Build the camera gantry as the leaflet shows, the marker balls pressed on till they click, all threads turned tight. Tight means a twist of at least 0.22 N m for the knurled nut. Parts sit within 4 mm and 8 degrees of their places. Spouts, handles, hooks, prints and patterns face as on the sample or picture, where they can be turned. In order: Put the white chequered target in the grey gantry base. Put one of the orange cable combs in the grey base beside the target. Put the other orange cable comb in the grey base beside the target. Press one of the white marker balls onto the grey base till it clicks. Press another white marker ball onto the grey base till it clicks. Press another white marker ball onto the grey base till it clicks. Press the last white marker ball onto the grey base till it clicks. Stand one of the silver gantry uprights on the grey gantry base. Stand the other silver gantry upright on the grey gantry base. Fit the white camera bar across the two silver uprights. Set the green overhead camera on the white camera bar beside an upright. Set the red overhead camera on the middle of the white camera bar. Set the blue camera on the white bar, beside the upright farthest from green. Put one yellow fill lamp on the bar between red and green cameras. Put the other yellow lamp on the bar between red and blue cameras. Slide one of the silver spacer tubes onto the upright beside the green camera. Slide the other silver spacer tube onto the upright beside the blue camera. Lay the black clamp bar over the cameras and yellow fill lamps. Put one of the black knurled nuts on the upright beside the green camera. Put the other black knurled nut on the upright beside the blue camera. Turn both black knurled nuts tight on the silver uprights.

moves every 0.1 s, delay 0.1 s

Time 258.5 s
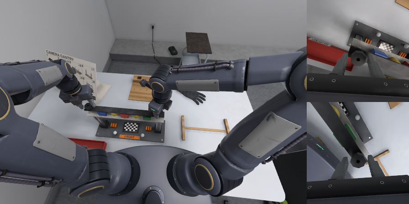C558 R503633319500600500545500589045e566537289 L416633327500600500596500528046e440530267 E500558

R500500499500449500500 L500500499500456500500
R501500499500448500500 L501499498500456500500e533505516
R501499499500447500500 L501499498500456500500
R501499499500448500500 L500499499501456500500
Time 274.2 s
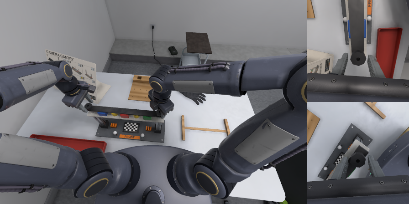C558 R503633319500600500567500425045e559533282 L416633327500600500488500401046e421533261 E500558

R500500499500448500500 L501500499500448501500
R501500499500448500500 L500499499500448500500
R501499499500449500500 L501499499500449500500
R501499499501449500500 L501499499500449500500e511498504
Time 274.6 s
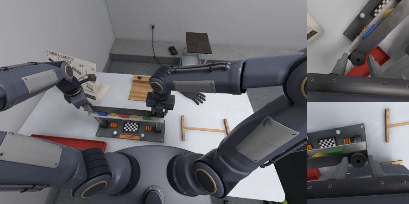C558 R503633319500600500600500493045e561535285 L416633327500600500561500421046e424532262 E500558

R501500499500449500500 L501499499500449500500
R501500498500448500500e508506509 L500499499500448500500
R500499499500449500500 L500499499500449500500e525496509
R500499499500448500500 L501499499500448500500
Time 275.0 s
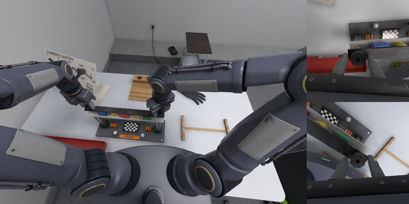C558 R503633319500600500576500565045e564536287 L416633327500600500599500485046e429531264 E500558

R500500499500449500500 L501499498500449500500
R501500499500448500500 L500500498500449500500
R501499499500449500500 L500500499500449500500
R501499499500450500500 L500499499500449500500
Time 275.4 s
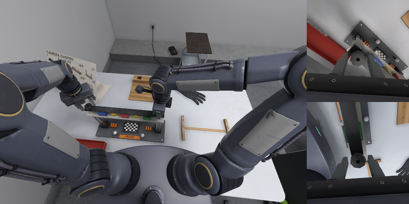C558 R503633319500600500508500600045e567539291 L416633327500600500580500560046e443530269 E500558

R500500499500448500500 L500499499500448500500
R500500499500448500500 L501499499500449500500
R500500499500449500500 L500500499500449500500
R500499499500449501500e510510512 L500500499500450500500
